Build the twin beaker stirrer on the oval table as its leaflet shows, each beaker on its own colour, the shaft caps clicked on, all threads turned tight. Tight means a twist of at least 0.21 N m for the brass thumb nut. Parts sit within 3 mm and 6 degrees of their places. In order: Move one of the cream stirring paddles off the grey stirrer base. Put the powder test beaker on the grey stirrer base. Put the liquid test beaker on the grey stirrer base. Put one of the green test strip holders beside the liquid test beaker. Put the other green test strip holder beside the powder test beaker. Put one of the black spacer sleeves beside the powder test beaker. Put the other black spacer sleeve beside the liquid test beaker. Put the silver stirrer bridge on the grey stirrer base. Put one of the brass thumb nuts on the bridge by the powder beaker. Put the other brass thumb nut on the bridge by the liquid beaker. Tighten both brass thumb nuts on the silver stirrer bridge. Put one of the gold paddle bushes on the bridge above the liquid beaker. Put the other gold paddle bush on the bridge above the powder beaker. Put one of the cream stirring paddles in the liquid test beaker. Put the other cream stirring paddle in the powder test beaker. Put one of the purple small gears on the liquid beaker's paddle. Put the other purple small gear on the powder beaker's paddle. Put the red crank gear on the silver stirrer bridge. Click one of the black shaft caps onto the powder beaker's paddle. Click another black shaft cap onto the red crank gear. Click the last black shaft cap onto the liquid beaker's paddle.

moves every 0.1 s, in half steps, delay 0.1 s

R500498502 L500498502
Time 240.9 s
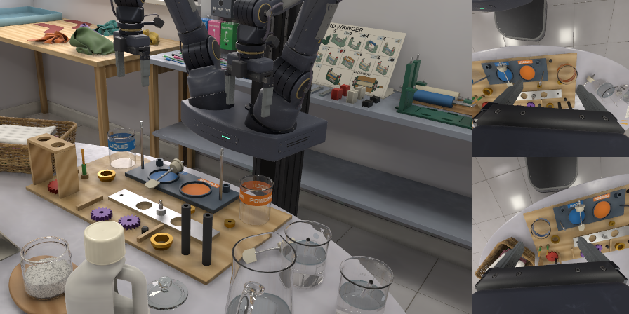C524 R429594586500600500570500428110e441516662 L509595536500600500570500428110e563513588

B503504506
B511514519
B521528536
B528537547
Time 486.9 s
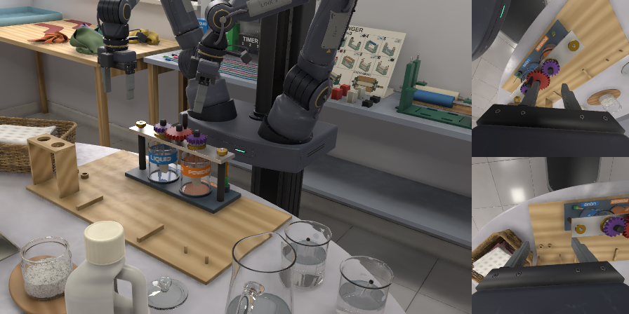C524 R419606588500600500581500441085e439515657 L483599542483599499506500400047e566515559

L590496439502486476500
L569498455501490482500
L538498475501494488500
hold
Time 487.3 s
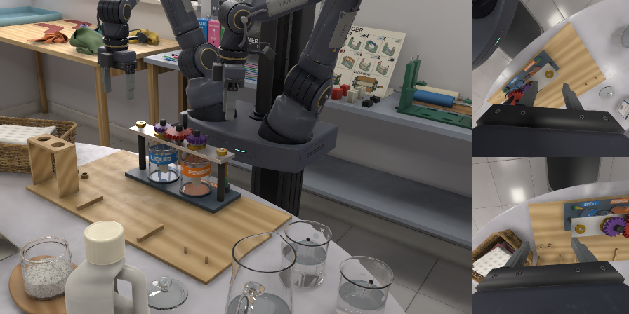C524 R419606588500600500581500441085e439515657 L499598532497600500514500401050e569514561

hold
L502500502
hold
hold
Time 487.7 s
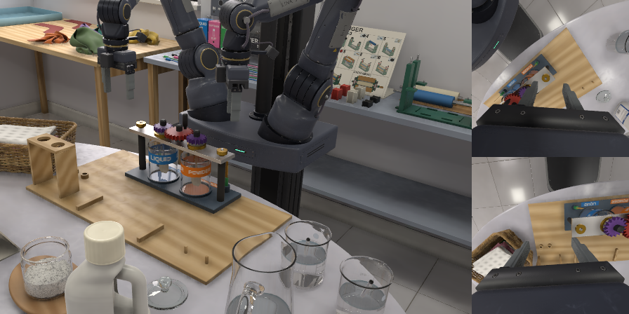C524 R419606588500600500581500441085e439515657 L501598531500600500515500401050e569515561

hold
hold
hold
hold
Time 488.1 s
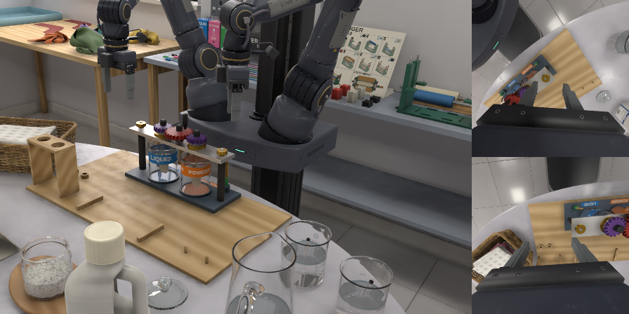C524 R419606588500600500581500441085e439515657 L501598531500600500516500401050e569515561

hold
hold
hold
hold
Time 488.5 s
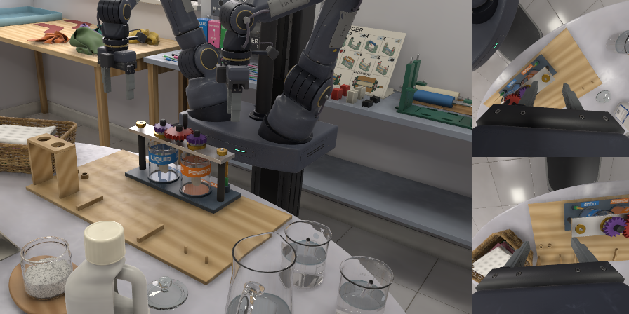C524 R419606588500600500581500441085e439515657 L501598531500600500516500401050e569515561

done
